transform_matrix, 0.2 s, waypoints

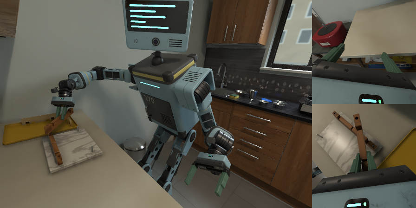R 568 -294 923, 38 48 -79, 79 -61 1, 18. L 308 471 891, 90 15 -41, -4 -91 -42, 110. Base. Camera 710 636 1300, -66 -69 -31, -74 67 7
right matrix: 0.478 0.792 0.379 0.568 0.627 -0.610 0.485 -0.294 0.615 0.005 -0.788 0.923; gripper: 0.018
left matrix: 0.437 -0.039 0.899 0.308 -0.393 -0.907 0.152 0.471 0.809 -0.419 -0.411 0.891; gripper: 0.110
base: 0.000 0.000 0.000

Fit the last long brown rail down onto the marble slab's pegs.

right matrix: 0.372 0.883 0.287 0.548 0.694 -0.470 0.546 -0.255 0.617 -0.004 -0.787 0.921; gripper: 0.008
left matrix: 0.437 -0.039 0.898 0.308 -0.393 -0.907 0.152 0.471 0.809 -0.419 -0.412 0.890
